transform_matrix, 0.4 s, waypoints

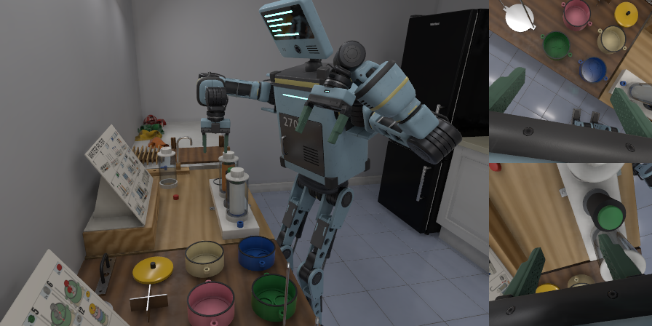R 439 -96 287, 2 -1 -100, -89 46 -3, 70. L 396 392 456, 44 -1 -90, 0 -100 1, 110. Base. Camera 984 965 654, -51 -79 -33, -84 54 1
right matrix: -0.462 -0.887 0.023 0.439 -0.887 0.462 -0.013 -0.096 0.001 -0.026 -1.000 0.287; gripper: 0.070
left matrix: 0.897 -0.004 0.441 0.396 0.001 -1.000 -0.011 0.392 0.441 0.010 -0.897 0.456; gripper: 0.110
base: 0.000 0.000 0.000

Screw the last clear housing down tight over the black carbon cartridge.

right matrix: -0.446 -0.895 0.017 0.466 -0.895 0.446 -0.014 -0.246 0.005 -0.022 -1.000 0.266
left matrix: 0.897 -0.004 0.441 0.395 0.001 -1.000 -0.010 0.392 0.441 0.009 -0.897 0.456
